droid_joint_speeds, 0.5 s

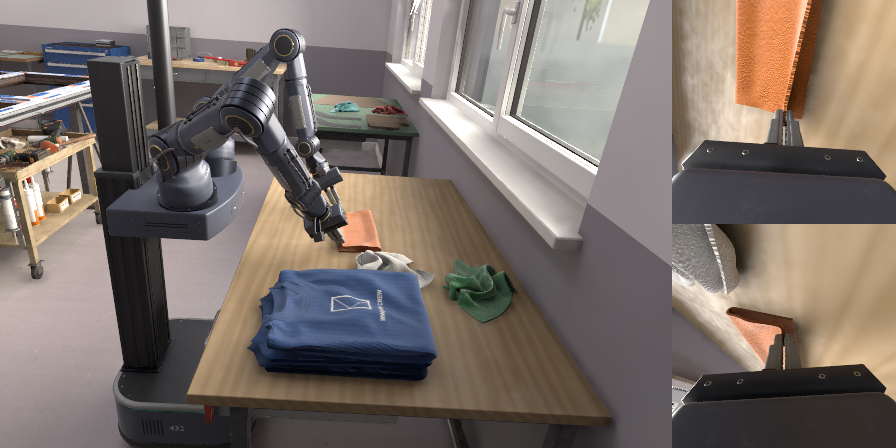R joints 35 50 27 118 20 -9 41, 487 -150 833, 46 44 -77, -87 7 -48, 3. L joints -26 52 -23 120 -5 -17 -72, 486 107 834, 49 -14 -86, -87 -8 -49, 3. Torso joints 541. Base. Camera 425 -1348 1421, 4 91 -41, 100 -1 7

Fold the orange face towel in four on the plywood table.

[-0.05, -0.01, -0.05, -0.01, 0.03, 0.02, 0.01, 0.87, 0.02, -0.01, 0.02, -0.01, -0.01, 0.04, -0.01, 0.87, 0.001, 0.000, 0.000, 0.000]
